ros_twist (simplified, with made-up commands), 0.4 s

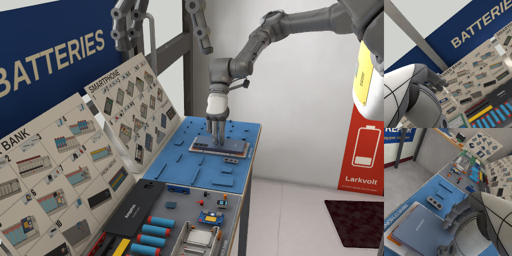R 511 -60 904, -3 1 -100, -2 100 1, 29, tips 15 27 134, 26 73 135, 7 72 135, -11 43 71. L 483 506 1346, 0 0 -100, -100 0 0, 104, tips 9 10 133, 25 -112 135, 6 -113 135, -11 -113 131. Base. Camera 299 1016 1464, 25 -87 -43, -96 -27 -1

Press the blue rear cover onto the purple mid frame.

right_twist: {linear: {x: -0.001, y: 0.000, z: -0.010}, angular: {x: 0.00, y: 0.00, z: 0.00}}
right_gripper: {position: 0.030}
right_thumb: {thumb_x: 0.001, thumb_y: -0.002, thumb_z: 0.003}
right_index: {index_x: 0.000, index_y: 0.003, index_z: 0.000}
right_middle: {middle_x: 0.000, middle_y: 0.002, middle_z: 0.000}
right_ring: {ring_x: 0.000, ring_y: 0.000, ring_z: 0.000}
left_twist: {linear: {x: 0.000, y: 0.000, z: 0.000}, angular: {x: 0.00, y: 0.00, z: 0.00}}
left_gripper: {position: 0.104}
left_thumb: {thumb_x: 0.000, thumb_y: 0.000, thumb_z: 0.000}
left_index: {index_x: 0.000, index_y: 0.000, index_z: 0.000}
left_middle: {middle_x: 0.000, middle_y: 0.000, middle_z: 0.000}
left_ring: {ring_x: 0.000, ring_y: 0.000, ring_z: 0.000}
cmd_vel: {linear: {x: 0.000, y: 0.000}, angular: {z: 0.000}}
